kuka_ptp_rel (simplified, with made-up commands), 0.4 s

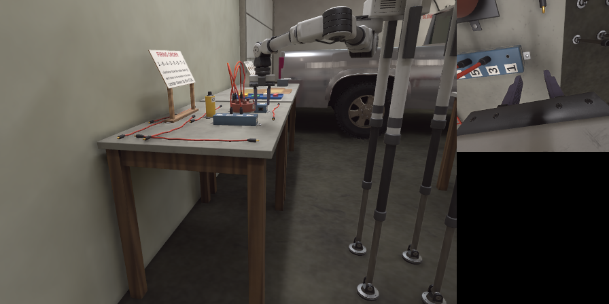R joints -74 100 97 119 -94 -80 39, 651 112 908, 0 2 -100, -99 -11 0, 44. Torso joints 661. Base. Camera 450 1411 1102, 26 -92 -31, -96 -26 -3

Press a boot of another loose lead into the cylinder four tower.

PTP_REL {A1 28.04, A2 4.50, A3 11.37, A4 2.90, A5 4.19, A6 -15.73, A7 -28.54}
SET_torso({t1 2.8})
